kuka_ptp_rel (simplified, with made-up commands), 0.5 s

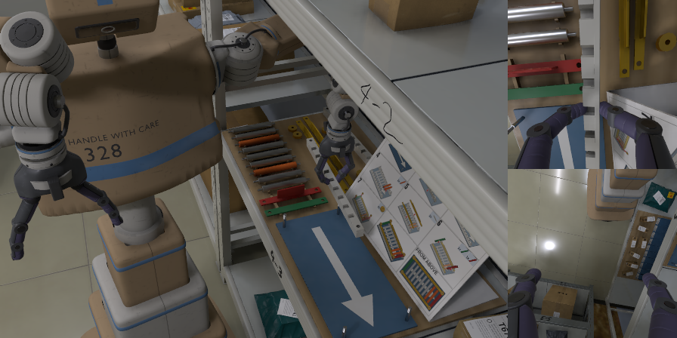R joints 150 9 -123 82 -84 60 58, 368 -179 452, 0 0 -100, 0 100 0, 126, tips 0 -74 146, 0 74 147. L joints 70 110 -97 131 -66 -11 6, 123 508 96, -1 0 -100, 22 98 0, 12, tips 0 15 145, 0 -14 145. Torso joints 547. Base. Camera 996 -203 1046, -68 37 -64, 47 88 0

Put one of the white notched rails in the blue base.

R: PTP_REL {A1 0.05, A2 0.25, A3 0.34, A4 0.42, A5 0.00, A6 -0.20, A7 0.37}
L: PTP_REL {A1 2.99, A2 -25.94, A3 8.41, A4 -16.32, A5 -11.01, A6 3.31, A7 13.67}
L: GRIP(0.0)
